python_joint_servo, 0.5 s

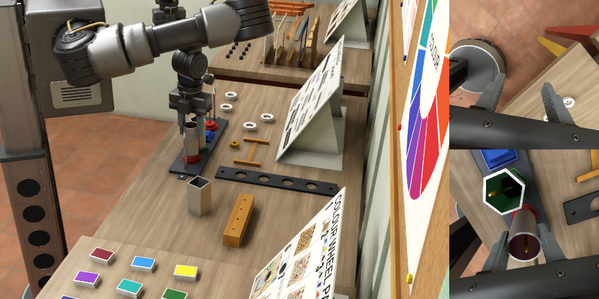R joints 105 11 -113 137 -66 -4 -21, 342 -118 103, 0 0 -100, 79 -61 0, 42. L joints 125 62 -122 134 -79 11 69, 380 389 182, 1 0 -100, 100 0 1, 56. Torso joints 738. Base. Camera 64 -1429 860, 24 82 -52, 96 -27 2
right.servo_j([1.824, 0.200, -1.977, 2.390, -1.150, -0.078, -0.363])
right.gripper.move(0.042)
left.servo_j([2.177, 1.081, -2.124, 2.334, -1.373, 0.187, 1.199])
left.gripper.move(0.056)
torso.move(0.738)
base.move(0.000, 0.000, 0.000)

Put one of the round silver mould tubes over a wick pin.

right.servo_j([1.783, 0.196, -1.998, 2.374, -1.154, -0.122, -0.378])
right.gripper.move(0.032)
left.servo_j([2.176, 1.080, -2.124, 2.333, -1.373, 0.188, 1.199])
